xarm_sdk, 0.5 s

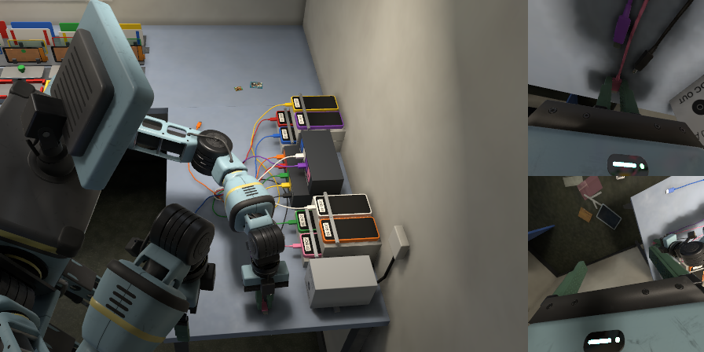R 419 -248 382, 0 0 -100, 0 100 0, 110. L 562 -43 14, 6 -25 -97, 97 25 0, 15. Base. Camera 523 -656 1184, 1 67 -74, 100 7 7
right.set_servo_cartesian([419.5, -248.4, 382.1, 179.9, 0.2, -179.9])
right.set_gripper_position(850)
left.set_servo_cartesian([561.8, -42.8, 14.2, -180.0, 15.0, 104.2])
left.set_gripper_position(115)
base.move(0.0, 0.0, 0.0)

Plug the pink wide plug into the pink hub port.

right.set_servo_cartesian([419.7, -248.5, 381.9, 179.9, 0.2, -179.9])
left.set_servo_cartesian([561.3, -38.0, 45.9, -179.9, 14.9, 107.8])
left.set_gripper_position(2)
base.move(0.1, 0.0, 0.0)
